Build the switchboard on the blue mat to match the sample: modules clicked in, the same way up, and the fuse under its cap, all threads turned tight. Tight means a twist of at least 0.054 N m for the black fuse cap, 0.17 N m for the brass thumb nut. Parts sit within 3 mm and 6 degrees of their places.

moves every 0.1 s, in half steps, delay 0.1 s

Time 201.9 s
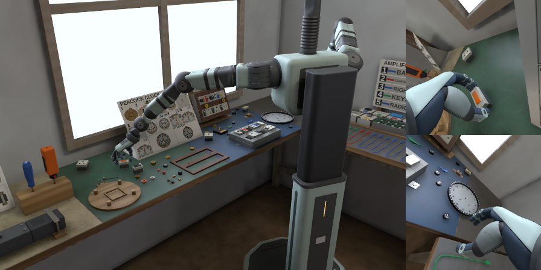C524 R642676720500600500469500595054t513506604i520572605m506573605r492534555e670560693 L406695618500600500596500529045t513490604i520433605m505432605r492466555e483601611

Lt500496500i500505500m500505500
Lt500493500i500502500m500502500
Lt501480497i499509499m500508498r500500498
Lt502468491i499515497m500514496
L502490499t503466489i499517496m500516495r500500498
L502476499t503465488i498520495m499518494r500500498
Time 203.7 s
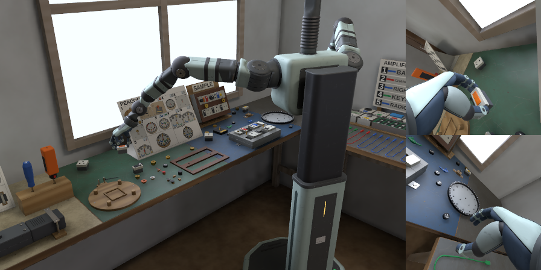C524 R642676720500600500469500595054t513506604i520572605m506573605r492534555e670560693 L406676618500600500596500529039t513488604i520436605m505435605r492464547e481584605

L506494501t502469492i499515497
Lt502471492m499514496
Lt502474494i498513498m499512497
Lt502478495i499510498m499510497
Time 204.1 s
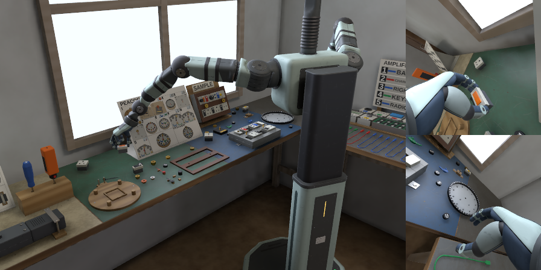C524 R642676720500600500469500595054t513506604i520572605m506573605r492534555e670560693 L406676619500600500596500529039t513488605i520436605m505436605r492464547e481584605

Lt502482497i499509499m500508498
L513486501500502500500t501484497i499508498m500507498
L525470507500506500500i499508499
L541446518501510502500e509438484
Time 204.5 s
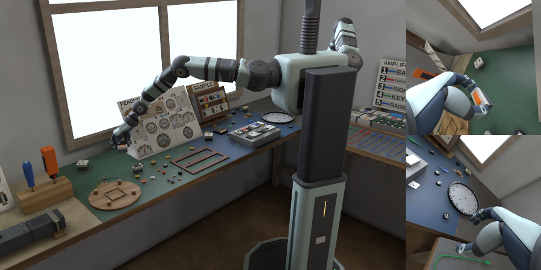C524 R642676720500600500469500595054t513506604i520572605m506573605r492534555e670560693 L407674619500600500596500527040t513488604i520436605m505435605r492464547e481580603

L559426525500512500500t502478495i499511498m499510497e517418483
L577424534500514500500t502472493i499515497m499514496e524414481
L594438542500518500500t502470492i499516497m500515496
L607462550500522500500t502469491i499517496m500515495
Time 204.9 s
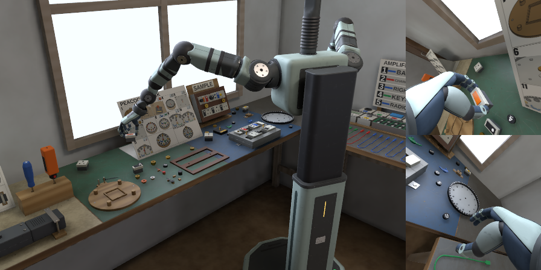C524 R642676720500600500469500595054t513506604i520572605m506573605r492534555e670560693 L421661626500600500598500518039t513487604i520436605m505435605r492464547e486563599

L616484556499526498500m500515496
L623496558499526498500t502472493i499514497m499513496
L624498560500526500500t502475494i499513498m499512497
L624498560500526500500t502478495i499511498m499510497e516482537
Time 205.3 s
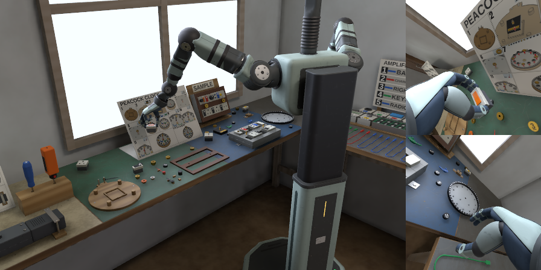C524 R642676720500600500469500595054t513506604i520572605m506573605r492534555e670560693 L445658638500600500600500499039t513488604i520436605m505436605r492464547e491554602

L626498559499526498500t502481497i499510499m500509498
L626500559499528498500t501483497i499509498m500508498
L623500558500528500500t501485498i499508499m500507499
L624500560502526499500t501485498
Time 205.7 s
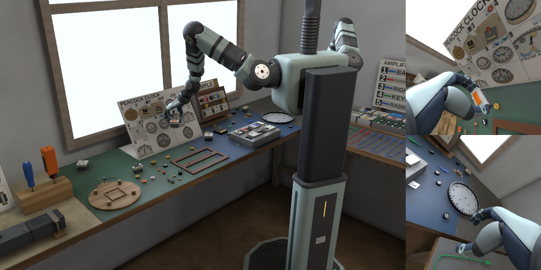C524 R642676720500600500469500595054t513506604i520572605m506573605r492534555e670560693 L471658651499600499598501479040t513488605i520436605m505436605r492464547e496550615

L624500560499526498500t501481497i499509499m500508498
L623500558499526498500t501476495i499512498m500511497
L625500557500526500500t502475494e571498589
L625498557500526500500t502476495e580502581
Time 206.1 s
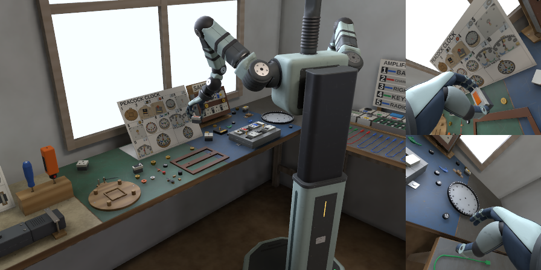C524 R642676720500600500469500595054t513506604i520572605m506573605r492534555e670560693 L501658666499600499591501458039t513488605i520436606m506436606r492464547e510549636

L622498557499528498500t502477495e588500571
L620500558499528498500e590502564
L620504558502526499500t501479496i499511498m499510497e587508556
L612520554502524499500t501480496
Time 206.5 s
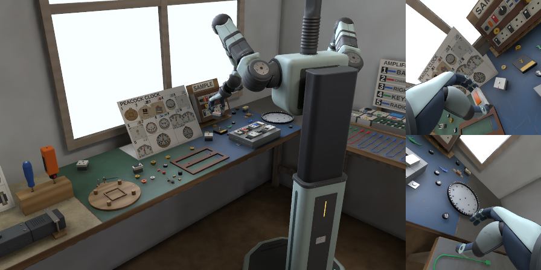C524 R642676720500600500469500595054t513506604i520572605m506573605r492534555e670560693 L523658677499600499582500443039t513488605i520436606m506436606r492464547e530549650

L601544547500522500500i499510498
L586568540499520498500m500509497
L572586533501516497500e544588553
L551580525502512499500e528586541
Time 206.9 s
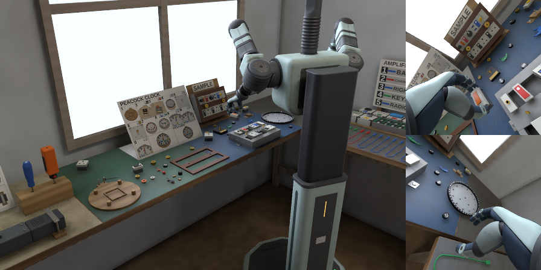C524 R643676720500600500469500595054t513506604i520572605m506573605r492534555e670560693 L544669687499600498572499431039t513488605i520436606m505436605r492464547e544563661

L534560513502508499500t501477495i499512498m500510497
L518532505t502476495m500511497
L506510501
Lm499511497
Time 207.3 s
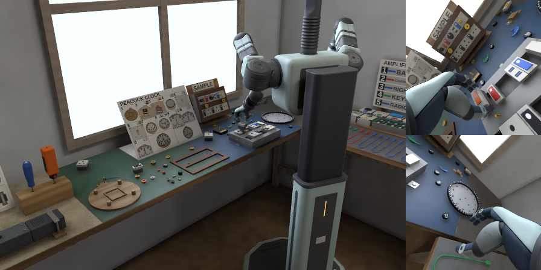C524 R642676720500600500469500595054t513506604i520572605m506573605r492534555e670560693 L551680691500600499569499428039t513488605i520436606m506436605r492464547e547571665

Lt502477495
hold
hold
hold
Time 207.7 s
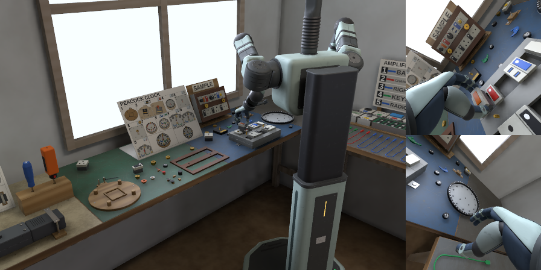C524 R643676720500600500469500595054t513506604i520572605m506573605r492534555e670560693 L551680691500600499569500428039t514488605i520436606m505436605r492464547e547571665

L495500496
hold
L497502495
L498500497
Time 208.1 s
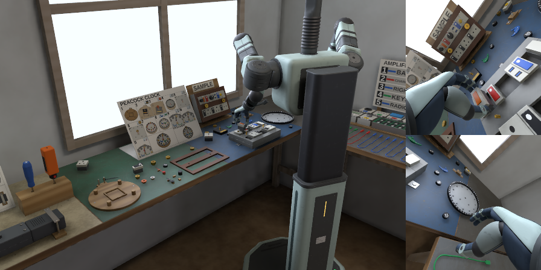C524 R643676720500600500469500595054t513506604i520572605m506573605r492534555e670560693 L550680691500600499569500428039t514488605i520436606m505436605r492464547e547571665

hold
hold
L499500498501502502500
L497500499503504501500
L497506499504504499500
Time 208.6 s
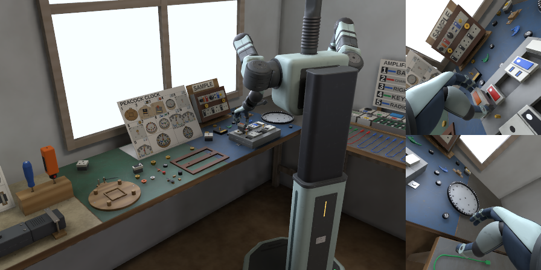C524 R643676720500600500469500595054t513506604i520572605m506573605r492534555e670560693 L550680691499600500568500427039t514488605i520436606m505436605r492464547e547572665

L497512499504504499500
L497516499
L499516498
L498510497
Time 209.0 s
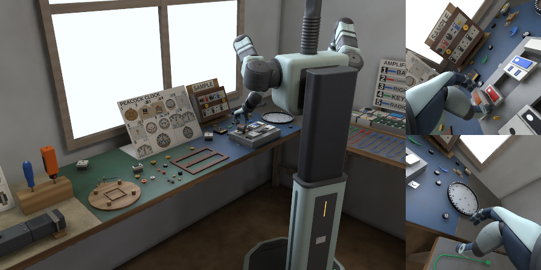C524 R643676720500600500469500595054t513506604i520572605m506573605r492534555e670560693 L549683691499600502567502426039t514488605i520436606m505436605r492464547e547575666

L498504497
hold
hold
L501500497
L501502497
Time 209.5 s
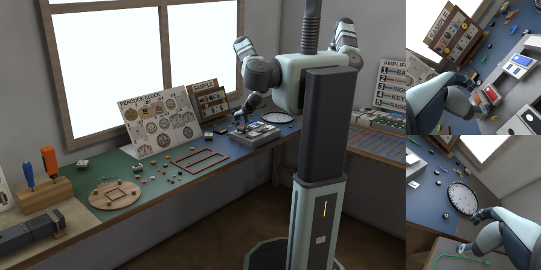C524 R643676720500600500469500595054t513506604i520572605m506573605r492534555e670560693 L549684691499600502567502426039t514488605i520436606m505436605r492464547e547575666

L501506497503500501500
L499508496
L499506496
L499504498t501477495m500510497
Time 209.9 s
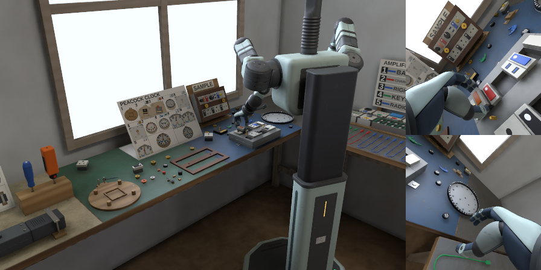C524 R643676720500600500469500595054t513506604i520572605m506573605r492534555e670560693 L550686691499600503567503426039t514488605i520436606m505436605r492464547e548577666

hold
hold
hold
L498504497
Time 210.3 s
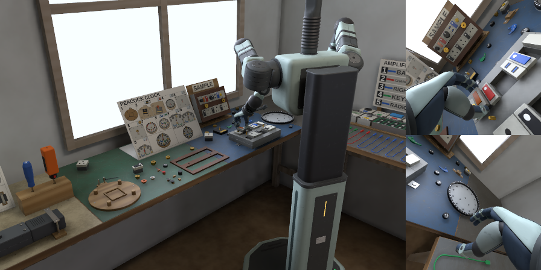C524 R643676720500600500469500595054t513506604i520572605m506573605r492534555e670560693 L550686691499600503567503426039t513488605i520436606m505436605r492464547e548577667

L498508497502500499500
L498514497
L498522497501500497500
L498526497
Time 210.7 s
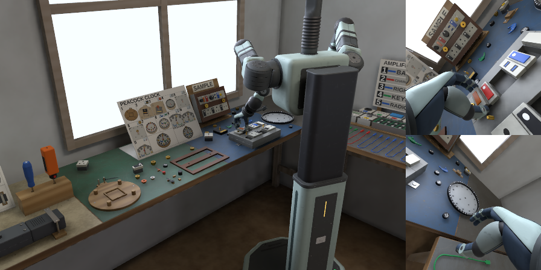C524 R643676720500600500469500595054t513506604i520572605m506573605r492534555e670560693 L550689691500600503567503426039t513488605i520436606m505436605r492464547e548580667

L498522497
L498522497t501475494m500510498
L498522497t501473494i498513497m500511498
Li499513497m499512497
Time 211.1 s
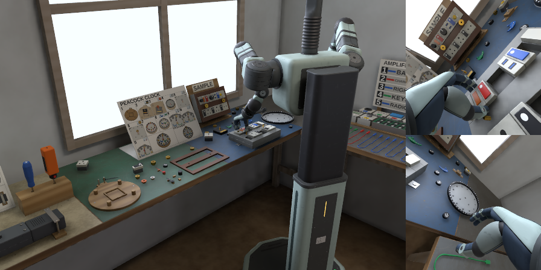C524 R643676720499600500469500595054t513506604i520572605m506573605r492534555e670560693 L549690691501600503567502426039t513488604i520437605m506436605r492464547e547581667

Lt501474494
Lm499511497
hold
R502498499 L499516496t501481497i499509499m500508499
R519496492 L499512496t500493500i500503500m500503500
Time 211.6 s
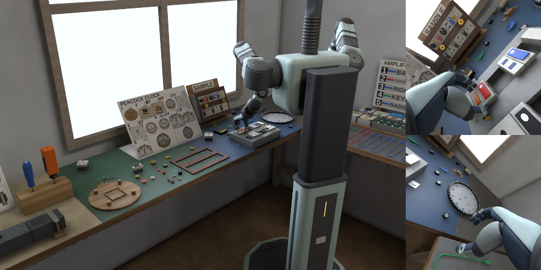C524 R643676720500600500469500595054t513506604i520572605m506573605r492534555e670560693 L549690691501600503567502426039t513489604i520437605m505437605r492464547e547581667

R545494484 L499508496t500501500i500499500m500499500
R578494473 L499504496
R600494465 L501500494i500499500m500499500
R588496466502500499500 Lt500501500i500499500m500498500
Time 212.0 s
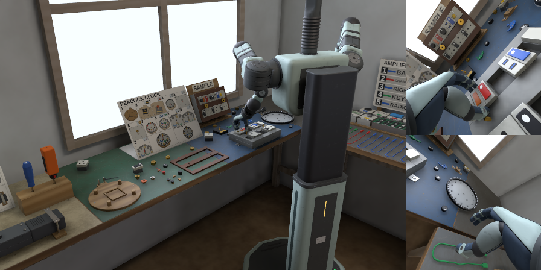C524 R658675715500600500469500595054t513506604i520572605m506573605r492534555e685559687 L549690692501600503567501426042t514490604i520436605m505436605r492464547e547581667

R562498474 L501498494t500503500i500497500m500497500
R529498485 L498488494t500507500i500492500m500493500r500501502
R508498494 L498472494t499508500r500502505
L499450496i500496500r500502506
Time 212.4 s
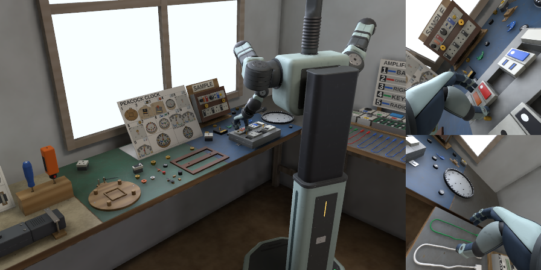C524 R666675712500600500469500595054t513506604i520572605m506573605r492534555e692560683 L549688691501600503567502426048t515491605i520430605m505430605r492465548e547578667

L501434497t498506500r500501505
L501438497t499500500r500500504
L501456497t500497500
L499478498
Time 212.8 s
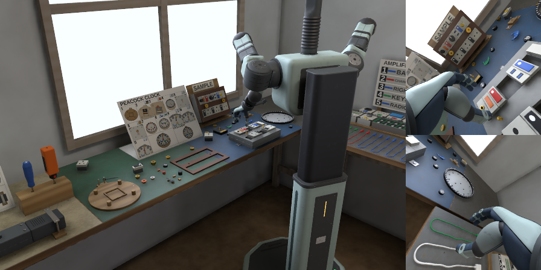C524 R666675712500600500469500595054t513506604i520572605m506573605r492534555e692560683 L550676691501600503567502426056t512497605i520428605m505428605r492466554e546567664

L497492499
hold
hold
B500500501
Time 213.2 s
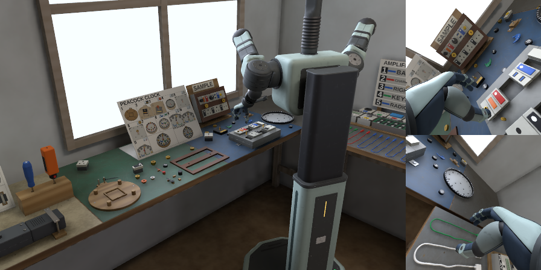C524 R666675712500600500469500595054t513506604i520572605m506573605r492534555e692560683 L549675691501600503567502426053t513494605i520428605m505428605r492466555e546566663

B503502507
B508504518
B513507532
B518511544
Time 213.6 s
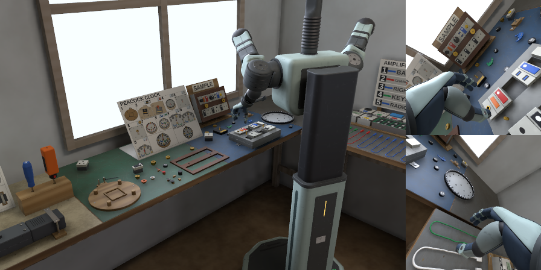C524 R661675715500600500466500594054t513506604i520572605m506573605r492534555e685560689 L545674690500600503569502428053t513494605i520428605m505428605r492466555e540567662

B523514555
B526516564
B528517571
B530519576
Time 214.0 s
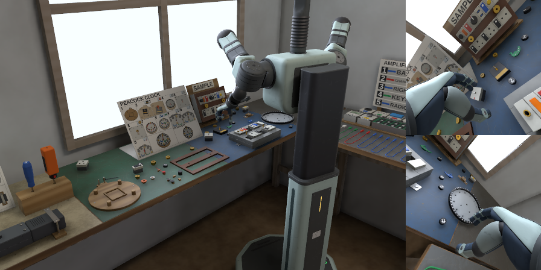C524 R630675730500600500450500587054t513506604i520572605m506573605r492534555e657560709 L520675685500600503581502441053t513494605i520428605m505428605r492466555e519567656

B531519578
B531519576
B530518573
B527517567
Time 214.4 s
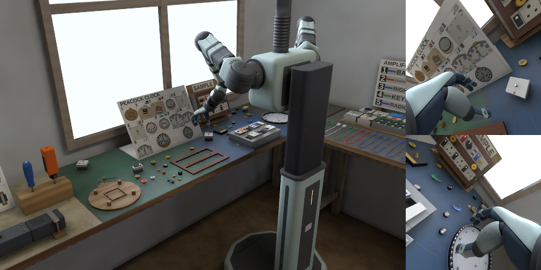C524 R581675741500600500430500571054t513506604i520572605m506573605r492534555e618560726 L486675670499600503593502463053t513494605i520428605m505428605r492466555e495566643

B524515559
B520512550
B515509538
B510506525
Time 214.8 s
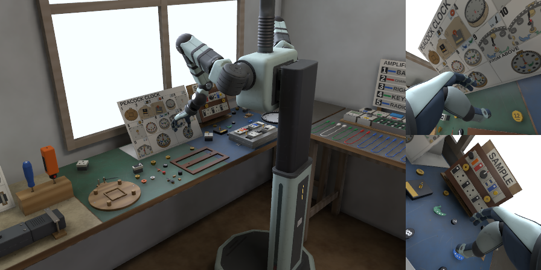C524 R553675741500600500421500561054t513506604i520572605m506573605r492534555e590560732 L469675658499600503597502476053t513494605i520428605m505428605r492466555e481566632

B505503512
hold
hold
hold
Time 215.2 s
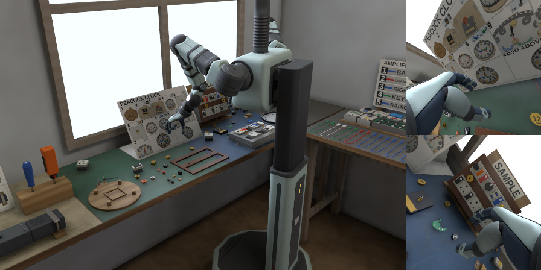C524 R548675741500600500419500558054t513506604i520572605m506573605r492534555e586560733 L466675654498600503598502480053t513494605i520428605m505428605r492466555e479566630

hold
hold
hold
hold
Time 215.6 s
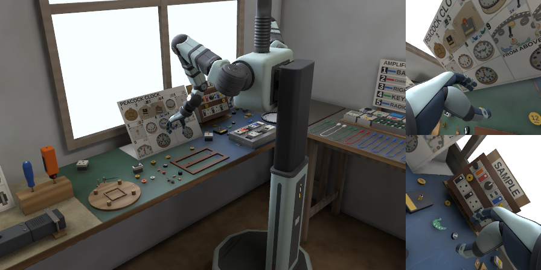C524 R547675741500600500419500558054t513506604i520572605m506573605r492534555e586560733 L466675655499600503598502480053t513494605i520428605m505428605r492466555e479567630

hold
R516498513500514500500i500501500 L494498487500514500500t500501500i500499500m500498500
R532498529500532500500t500498500i500503500m500502500 L482498478500528500500t500502500i500497500m500497500
R544498543500546500500 L473500468500540500500e465478449
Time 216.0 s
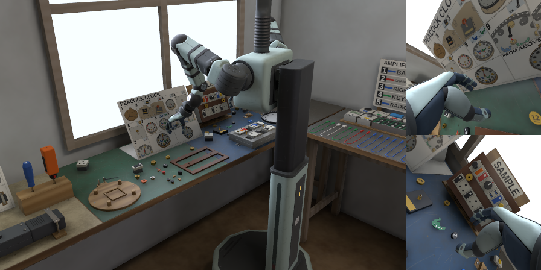C524 R550675743500600500423500564054t513506604i520573605m506573605r492534555e586559732 L465675653499600503596502473054t513494605i520428605m505427605r492466555e476565626

R550498551500552500500 L468500461500550500500e453476425
R555498555501556502500 L467498459500552500500e441482400
R549498556501556502500 L467496459498552501500
R538498562500554500500 L468498461498554501500
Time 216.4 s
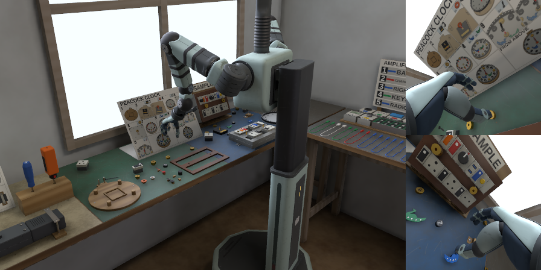C524 R560675754499600500453500588058t513504604i520575605m506574605r492534555e586558732 L458675646499600502581502442058t513496605i520425605m505425605r492466555e466561608

R532498563500554500500 L467498462501556502500
R528498568500558500500 L463498460500558500500
R521502590499570498500 L456498450500572500500
R515510613499584498500 L447498441500586500500
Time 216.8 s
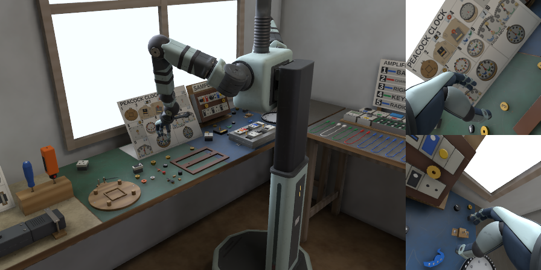C524 R567675769499600500493500600058t513504604i520575605m506574605r492534555e579560732 L450675637499600501551501414058t513496605i520425605m505425605r492466555e460562587

R509526615500584500500 L443498435501592502500
R508542606500576500500 L443498435500592500500
R508548582500560500500 L445506434498594501500
R506542554500542500500 L443514432498598501500
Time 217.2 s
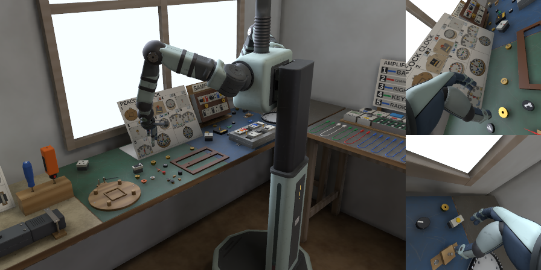C524 R569681793500600499549501587058t513504604i520575605m506574605r492534555e569577736 L438675624499600501487501401058t513496605i520425605m505425605r492466555e457568580

R504524527502522499500 L443528432499596498500
L447546434497590499500e477620499
L459548444497572499500e485612493
R502498496501500502500 L471534462499550498500
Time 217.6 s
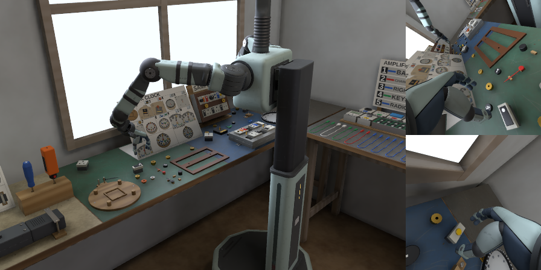C524 R569686798500600500561500579058t513504604i520575605m506574605r492534555e567584736 L426682611500600500427500431058t513496605i520425605m505425605r492466555e453589579

L485518479500526500500
hold
hold
L503498501498500501500
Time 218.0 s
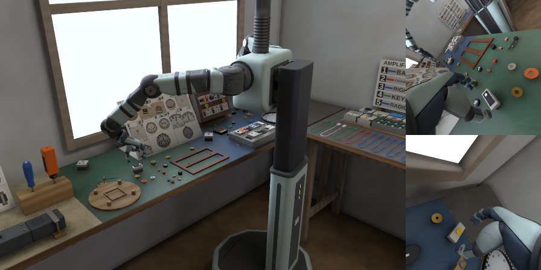C524 R569686798500600500561500579058t513504604i520575605m506574605r492534555e567584736 L423686607500600501417501444058t513496605i520425605m505425605r492466555e453596579

hold
hold
L503502498
R502498499 L504506495500498500500
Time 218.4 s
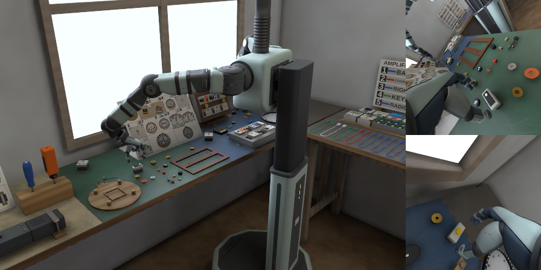C524 R569686798500600500561500579058t513504604i520575605m506574605r492534555e567584736 L423686607500600500417500444058t513496605i520425605m505425605r492466555e453596579

L507514493
L506520491500496500500
L505524494
L505526497
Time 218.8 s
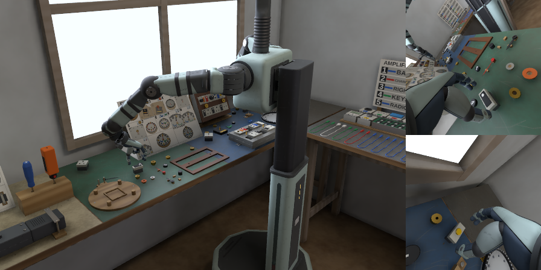C524 R569686798500600500561500579058t513504604i520575605m506574605r492534555e567584736 L424690606500600500418500443058t513496605i520425605m505425605r492466555e453599579

L503526498
L503520498
L503510498
hold
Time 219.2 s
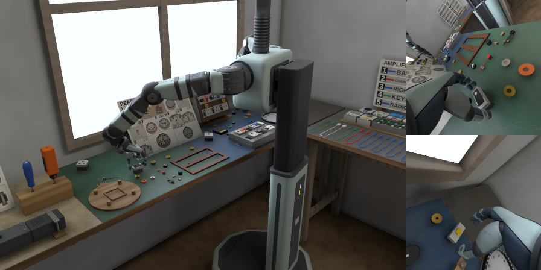C524 R569686798500600500561500579058t513504604i520575605m506574605r492534555e567584736 L424695605500600500418500443058t513496605i520425605m505425605r492466555e454604579

hold
Lt500498500i500502500m500502501
Lt500494500i500506500m500506501
Lt500491500i500509500m500509500
Lt500490500i500510500
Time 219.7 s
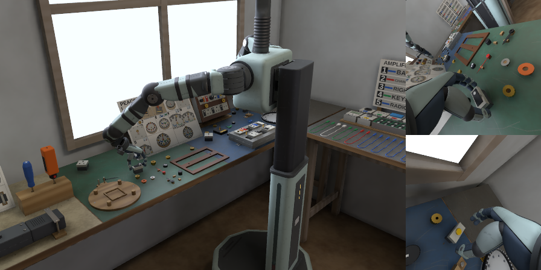C524 R569686798500600500561500579058t513504604i520575605m506574605r492534555e567584736 L424695605500600500418500443047t513491605i520431605m505431606r492466555e454604579

Li500503500m500503499
Lt501482497i499508499m500508498r500500498
Lt502470491i498514497m500514496
Lt503467489i498517496m500517495r500500497
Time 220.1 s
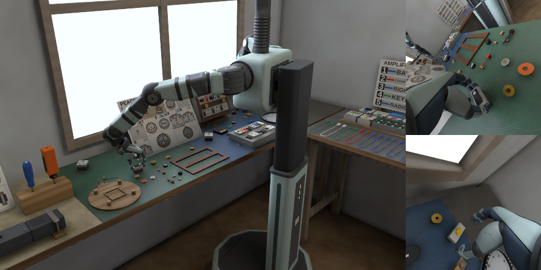C524 R569686798500600500561500579058t513504604i520575605m506574605r492534555e567584736 L424695605500600500418500443039t513486604i520434605m505433605r492466554e454604579

L502494499t503466488i498520495m500519494
L502482499i499520496r500500498
L503460498t503468489i499519496m499518495r500500498
L504430499t503471491i499516497m499516496r500500498
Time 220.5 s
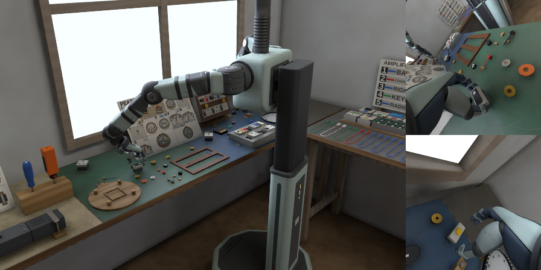C524 R569686798500600500561500579058t513504604i520575605m506574605r492534555e567584736 L424691605500600500418500443039t513486604i520434605m506434605r492466551e453600579

L503414501t502476494i498513498m499513497r500500498
L504426499t502480496i499510499m500511498r500500498
L504448499t501484497i499509499m500509498r500499498
L503474498t501486497i499508499m500508498
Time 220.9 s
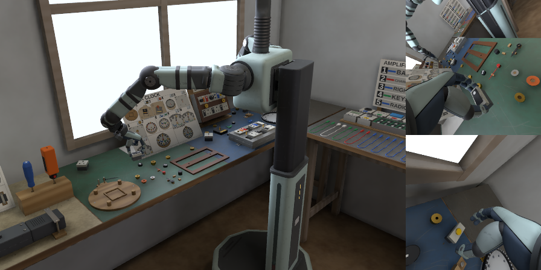C524 R569686798500600500561500579058t513504604i520575605m506574605r492534555e567584736 L424676606500600500418500443040t513487605i520434605m505434605r492466549e453585578

Lr500499499
Lt501482497i499510499m499510498
Lt502473493i499514497m499514496r499499499
Lt503467490i499517496m499517495
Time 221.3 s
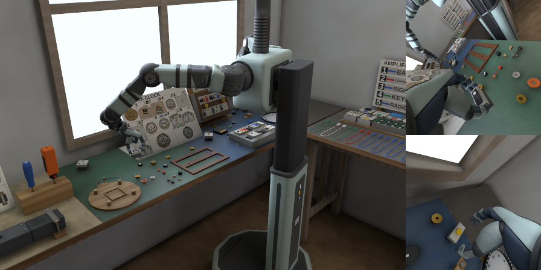C524 R569686798500600500561500579058t513504604i520575605m506574605r492534555e567584736 L424676605500600500418500443039t513487604i520435605m505435605r492465548e453585578

Lm500516495
L504498499
Lt503469491i499515497m500515496
L503498501t502472492i499513497m500513496
Lt502475494i499511498m500511497
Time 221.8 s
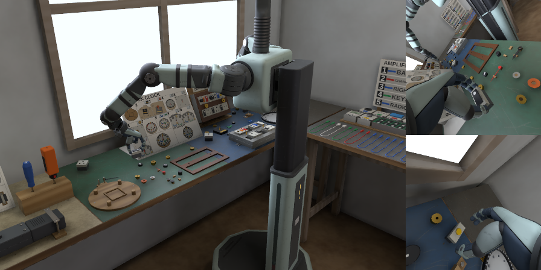C524 R569686798500600500561500579058t513504604i520575605m506574605r492534555e567584736 L424676606500600500418500443039t513487604i521435605m506435605r491464547e453585578

Lt502479496i499510499m499510498
Lt501482497i499508499m499508498
R500504500 Lt501483497
R499510503 Lt501484497i499508499
R501518504499498498500 Lt501481497i499509499m500509498
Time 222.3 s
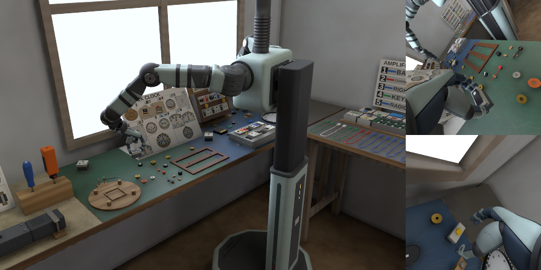C524 R569687799500600500561500579058t513504604i520575605m506574605r492534555e566585736 L424676606500600500418500443040t513487605i520435605m505435605r491464547e453585578

R499522506 Lt502476494i499512498m500512497
R499526503 Lt502472492i499514497m500514496
R501528502
R503526501 Lt502473493
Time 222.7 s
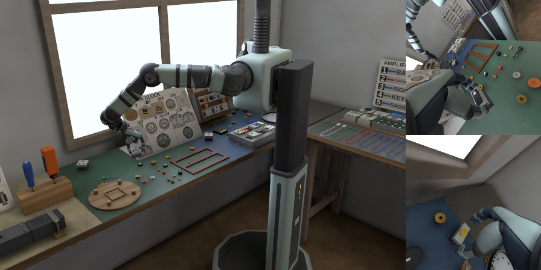C524 R568692800500600500560500580058t513504604i520575605m506574605r492534555e565591736 L424676606500600500418500443039t513487604i520435605m505435605r491464547e453585578

R502520499 Lt502474493m499513496
R501510497 Lt502475494i498512498m499512497
Lt502477495i498511498m499511497
Lt502479496i499510499m500510498
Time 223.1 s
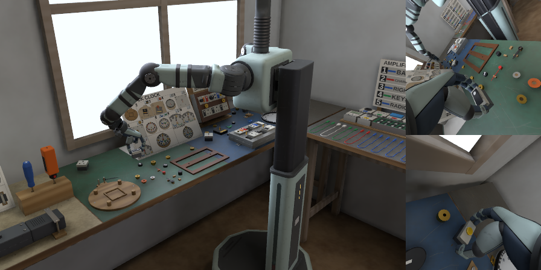C524 R569696800500600500560500580058t513504604i520575605m506574605r492534555e564594736 L424676606500600500418500443039t513487604i520435605m505435605r491464547e453585578

Rt500504500i500497500m500497500 Lt502480496
Rt500507500i500493500m500494500 Lt501480496
Ri500490500m500491500 Li499510498
Rt500506500i500495500m500495500
